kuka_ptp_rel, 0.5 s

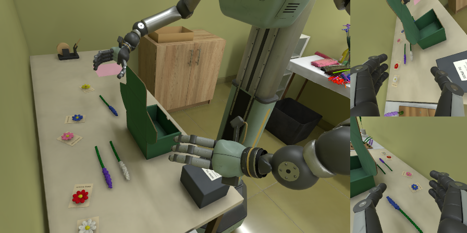R joints -18 46 -2 97 -28 19 103, 517 -300 192, 72 62 -30, 69 -66 28, 96, tips 0 -60 145, 23 54 147, 0 54 147, -23 54 147. L joints -1 61 -12 93 -55 26 66, 478 299 215, 32 -80 -50, -77 8 -63, 96, tips 0 60 146, 23 -54 147, 0 -54 147, -23 -54 147. Torso joints 921. Base. Camera 733 581 602, -46 -67 -59, -86 50 10

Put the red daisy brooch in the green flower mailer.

R: PTP_REL {A1 18.82, A2 6.02, A3 -16.52, A4 -4.35, A5 -7.39, A6 -11.60, A7 -20.26}
R: GRIP(65.0)
R: SET_thumb({thumb_x 0.0, thumb_y 12.4, thumb_z 0.5})
R: SET_index({index_x 0.0, index_y -12.3, index_z 0.3})
R: SET_middle({middle_x 0.0, middle_y -12.3, middle_z 0.3})
R: SET_ring({ring_x 0.0, ring_y -12.3, ring_z 0.3})
L: PTP_REL {A1 22.73, A2 -11.57, A3 -19.25, A4 -2.50, A5 -0.67, A6 -33.88, A7 -12.76}
L: GRIP(65.0)
L: SET_thumb({thumb_x 0.0, thumb_y -11.8, thumb_z -0.3})
L: SET_index({index_x 0.0, index_y 12.5, index_z -0.1})
L: SET_middle({middle_x 0.0, middle_y 12.5, middle_z -0.1})
L: SET_ring({ring_x 0.0, ring_y 12.5, ring_z -0.1})
